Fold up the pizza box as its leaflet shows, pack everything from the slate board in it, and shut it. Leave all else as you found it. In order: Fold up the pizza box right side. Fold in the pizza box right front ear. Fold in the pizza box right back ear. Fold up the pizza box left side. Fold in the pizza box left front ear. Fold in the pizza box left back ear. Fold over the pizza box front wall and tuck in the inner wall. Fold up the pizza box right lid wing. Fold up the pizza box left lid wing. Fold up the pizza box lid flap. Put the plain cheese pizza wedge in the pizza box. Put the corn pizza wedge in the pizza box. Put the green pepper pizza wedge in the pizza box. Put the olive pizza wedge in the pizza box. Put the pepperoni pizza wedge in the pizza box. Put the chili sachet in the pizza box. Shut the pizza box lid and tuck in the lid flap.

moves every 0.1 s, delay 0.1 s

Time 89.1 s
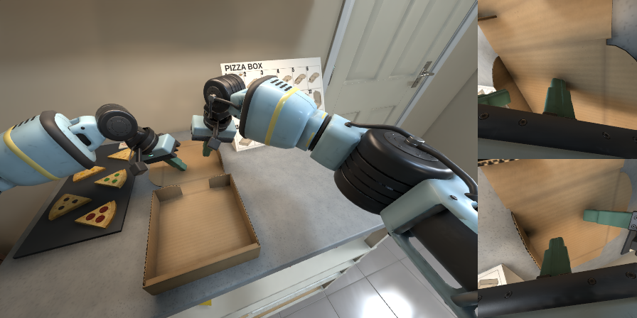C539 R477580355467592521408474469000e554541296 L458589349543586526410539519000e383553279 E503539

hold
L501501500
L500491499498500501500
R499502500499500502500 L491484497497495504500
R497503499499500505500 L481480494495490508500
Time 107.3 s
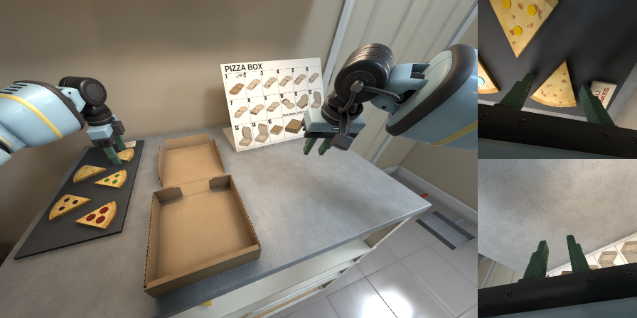C540 R555569344501595531400500504030e613533280 L400589363500600500469500595073e393543287 E503539

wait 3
L500500500500500500493
hold
hold
L500487500
L502473499500499500500
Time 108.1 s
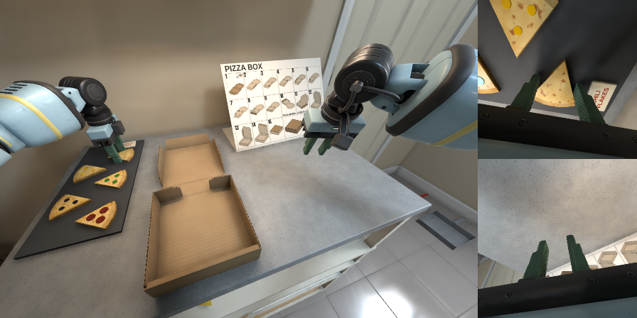C540 R555569344501595531400500504030e613533280 L400589363500600500469500595055e393543287 E503539

L510465494500498500500e499483497
L520467487500498500500e494484495
L531479479e489493491
L539492474500498499500e487501491
L543500472e488502491
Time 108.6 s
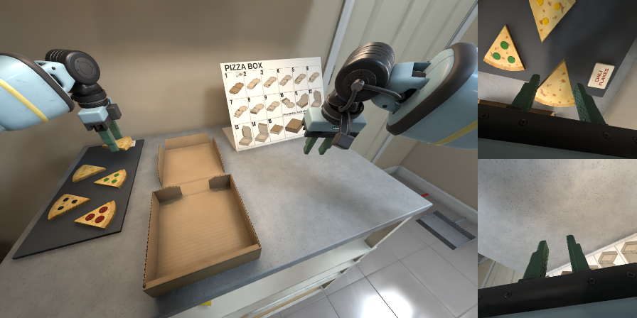C540 R555568344501595531400500504030e613533280 L408573358499600501467499594055e391536284 E503539

L544501471499499499500
L545501471499499499500
L545501471499498499500
L544501471
L544500472499499499500e506497505
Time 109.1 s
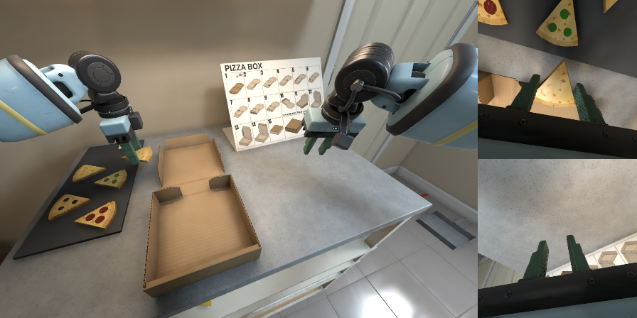C540 R555568344501595531400500504030e613533280 L432573343500600501464499593055e388538282 E503539

L544500471499499499500
L545500471500498499500
L545500472
L544501472499499500500
L543500471499499500500
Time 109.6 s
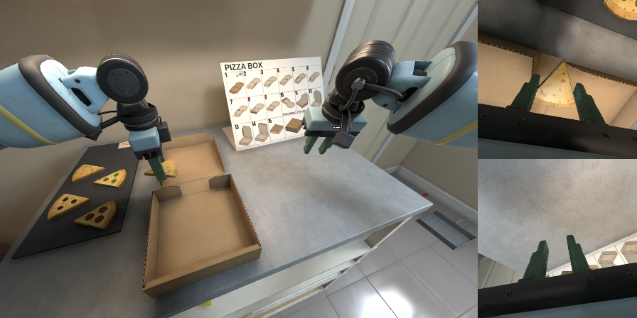C540 R555568344501595531400500504030e613533280 L455573328500600501462499592055e393536286 E503539

L543500471e521494512
L543500472500498499500e525493512
L543500472e530495513
L544500472499499500500e532495513
L541500474499499500500e531493511
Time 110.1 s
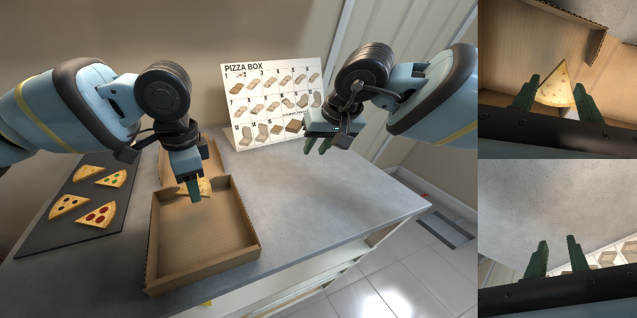C540 R555568344501595531400500504030e613533280 L479573313500600501459499591055e406534293 E503539

L525500483e519495506
Le505501502
L500500500500500499500
L499500501
hold
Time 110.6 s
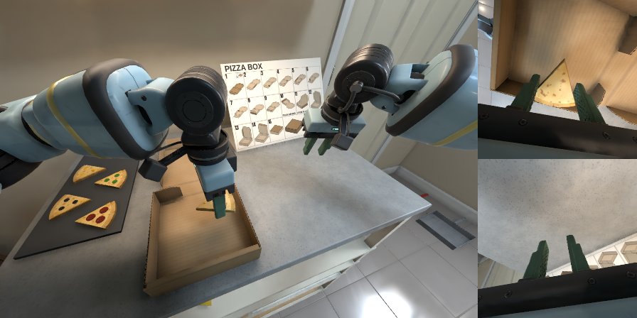C540 R555569344501595531400500504030e613533280 L490574305500600500458500591055e415533296 E503539

hold
L501517501
L502533502
L505534502
L508525503
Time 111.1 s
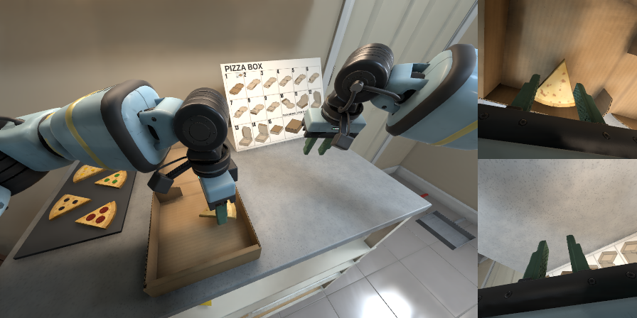C540 R555569344501595531400500504030e613533280 L491583306500600500458500591055e415537297 E503539

L506517503
L503513501500500500514
L500507500500500500509
hold
L500500500
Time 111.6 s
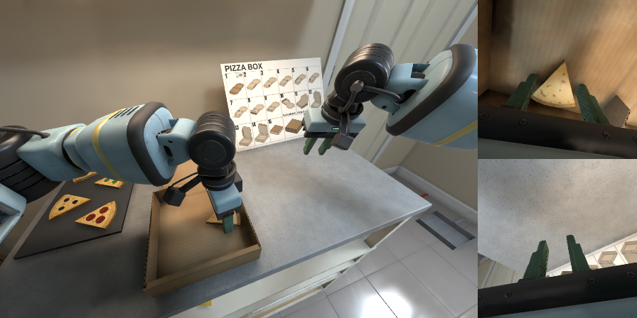C540 R555569344501595531400500504030e613533280 L493590307500600500458500591064e417542298 E503539

hold
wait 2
L500484500e499487499
L498468501500500500519
L493459503501501500500
L485460506
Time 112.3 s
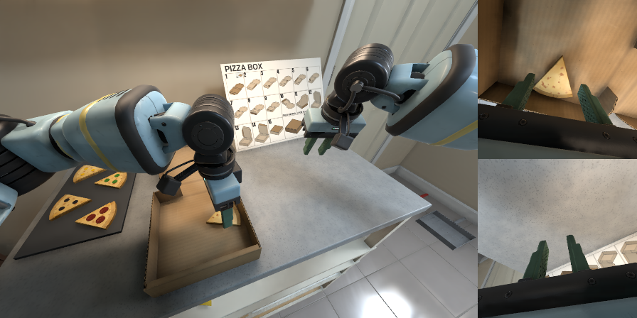C540 R555569344501595531400500504030e613533280 L492581307500600500459500591076e417538297 E503539

L470473512500501500500
L457489516499502500500
L450498518
L450500518500501500500e463503481
L450501518501501501500
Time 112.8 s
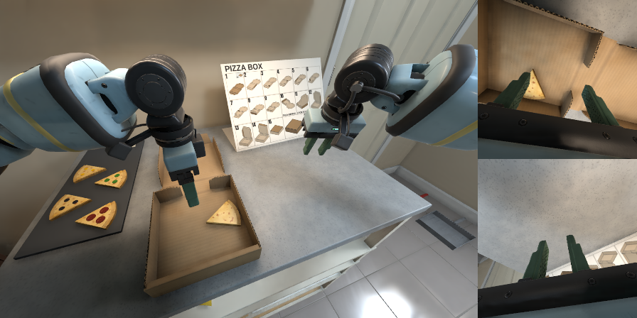C540 R555569344501595531400500504030e613533280 L473571314501600499461501592083e403535292 E503539

L450500518501502501500
L450501518
L450501519500501500500
L450500518500501500500
L450500518500501501500e479501482
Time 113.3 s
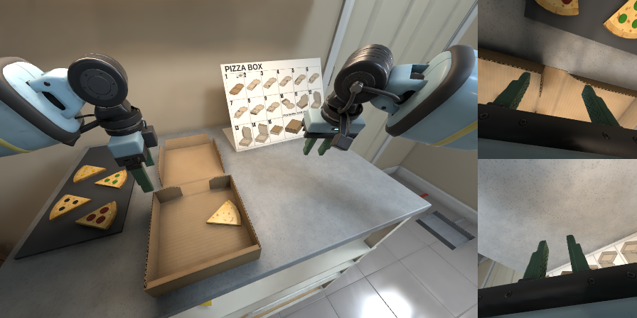C540 R555569344501595531400500504030e613533280 L445572324501600500464500593083e386538281 E503539

L450500518500502501500e483500483
L450500519e485501485
L450500519
L450500518500501501500
L450500518500502501500
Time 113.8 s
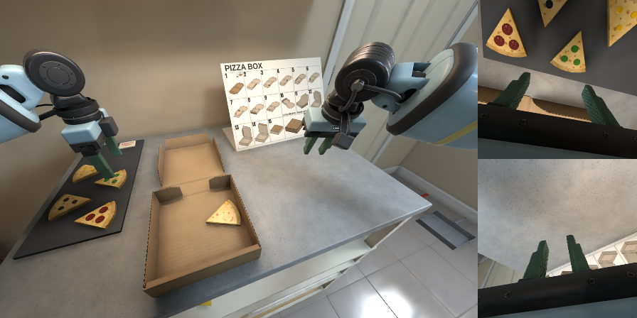C540 R555568344501595531400500504030e613533280 L418571333501600499466501594083e377538272 E503539

L449500518
L449500518501501501500
L452503518501502501500e499498500
L461515515e500501501
L473525511500502500500e499505499
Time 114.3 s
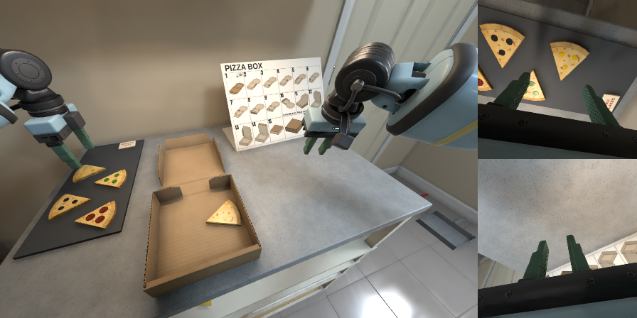C540 R555568344501595531400500504030e613533280 L391573342500600500469500595083e375539270 E503539

L485520505e499507499
L495507502501501501500
hold
hold
hold
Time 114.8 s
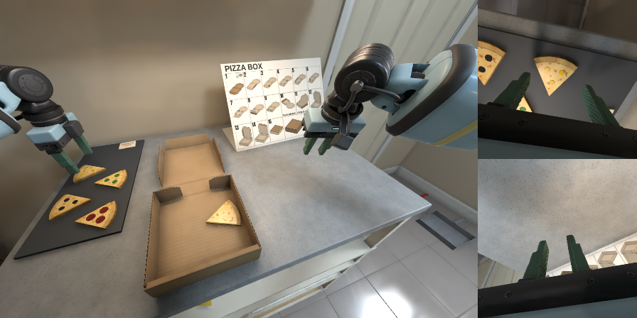C540 R555569344501595531400500504030e613533280 L386579344500600500471500596083e375541270 E503539

hold
L502512497500499500500
L504523494500498500500
L502524495
L501516498
L500508500
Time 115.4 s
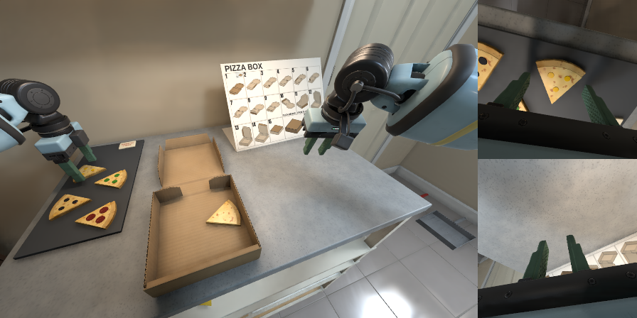C540 R555569344501595531400500504030e613533280 L387587342500600500469500595083e373544268 E503539

hold
hold
L500500500500500499474
hold
L500500500
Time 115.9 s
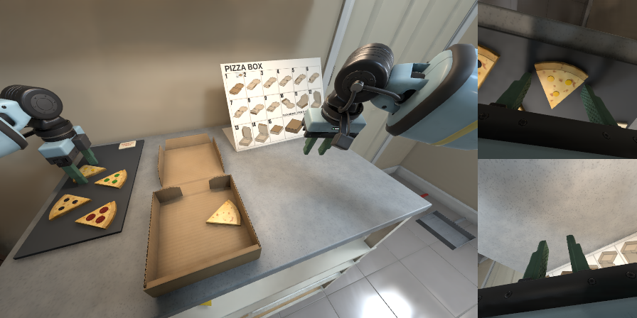C540 R555569344501595531400500504030e613533280 L387589342500600500469500595072e373545267 E503539

hold
hold
hold
L500485500500497500495
L502470499500494500500
L513465493500490500500
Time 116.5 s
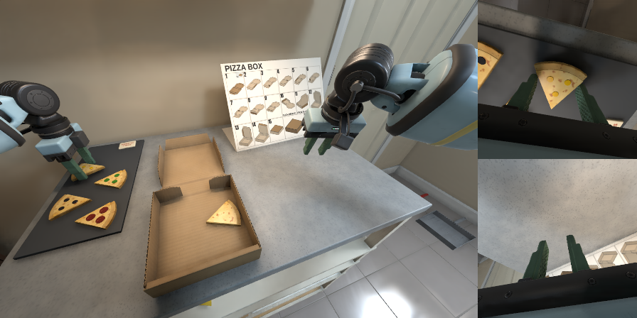C540 R555569344501595531400500504030e613533280 L387584342501600500466500594060e373544267 E503539

Re499500500 L525469486500488500500e499487498
L536481479500488500500
L544493474499489500500
L548499472499490499500
L549500471499491499500
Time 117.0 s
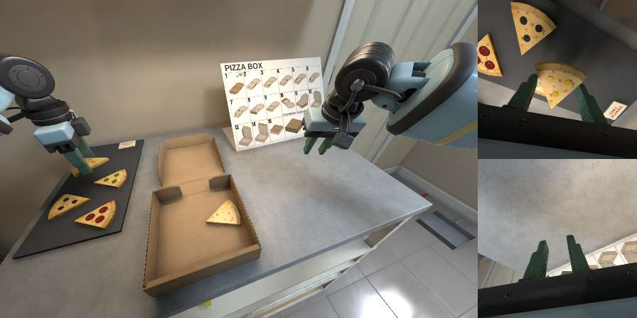C540 R555568344501595531400500504030e613533280 L404573333499600500448499585060e372540266 E503539

L548501471499491499500e502498503
L548501472499490499500e504496505
L549500472500490499500e507496509
L549500472500490499500e510496513
L548501471499490499500
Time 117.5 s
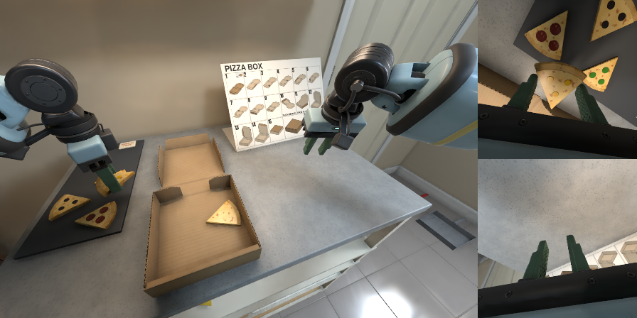C540 R555569344501595531400500504030e613533280 L430573318500600501433499574060e374539268 E503539

L548500471499491499500
L549500472499491499500
L549500472499490499500
L548500472500490500500e527490523
L548500471500491500500e530487523
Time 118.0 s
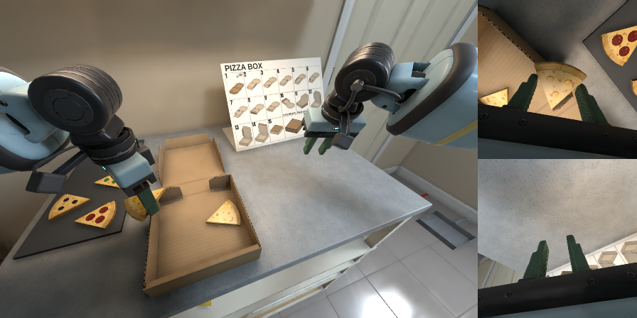C540 R555568344501595531400500504030e613533280 L456573303500600500421500561060e383537278 E503539

L548500472499491499500
L544500474499491499500
L528500484500494499500
L510500494
hold
